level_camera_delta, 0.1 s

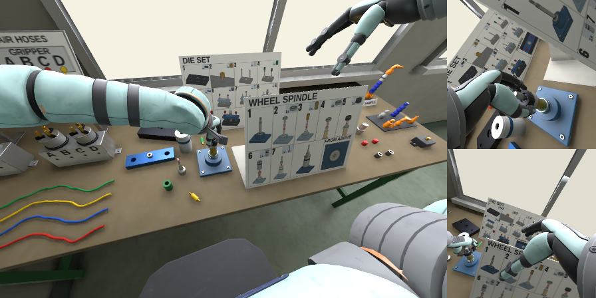R 195 106 311, -47 88 -3, -7 0 100, 81, tips 13 -10 103, 18 89 104, 3 90 105. L -17 364 322, 0 100 -1, -33 -1 -94, 35, tips 13 -16 105, 21 -63 106, 6 -63 106. Base. Head -19 44. Camera 492, 4 79 62, 100 -5 0

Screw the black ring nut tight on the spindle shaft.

R500500500500500500500t500500500i500500500 L500499501501445501499t500499500i500502500m500502500 B500500500
